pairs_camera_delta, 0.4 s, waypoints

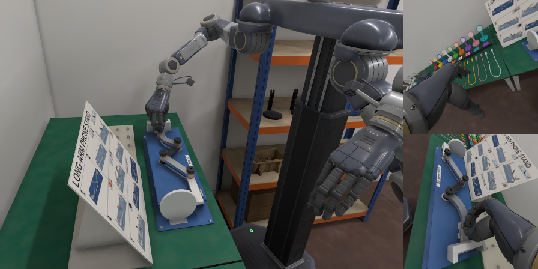R -161 -32 1140, -6 88 48, -29 44 -85, 20, tips 15 29 124, 24 62 125, 6 65 125, -10 43 56, -22 42 51. L 249 112 536, -6 88 47, 86 -19 47, 96, tips 15 12 123, 21 -106 124, 4 -106 125, -13 -107 122, -28 -104 102. Base. Camera 613, 6 -88 -47

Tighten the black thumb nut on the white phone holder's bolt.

R: position x=-2 y=+0 z=+0 rotation rx=+0.2 ry=-8.8 rz=-4.7 grip=+6 thumb thumb_x=+0 thumb_y=-4 thumb_z=+0 index index_x=+0 index_y=+3 index_z=+0 middle middle_x=+0 middle_y=+3 middle_z=+0 ring ring_x=+0 ring_y=+0 ring_z=+0 little little_x=+1 little_y=-1 little_z=+1 | L: position x=+0 y=+1 z=+0 | base forward=+0 left=+0 turn_left=+0.0
